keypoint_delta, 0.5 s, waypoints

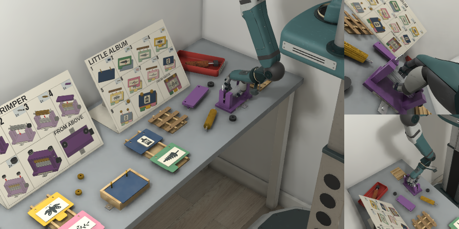R 227 1224 1756, -17 95 25, -74 -29 61, 22, tips 16 28 124, 24 66 126, 7 66 125. Base. Camera 1280, -1 61 80, 100 1 0

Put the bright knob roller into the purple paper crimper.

R501515499490496510511505493t502527490i499486495m499488495 B500500500
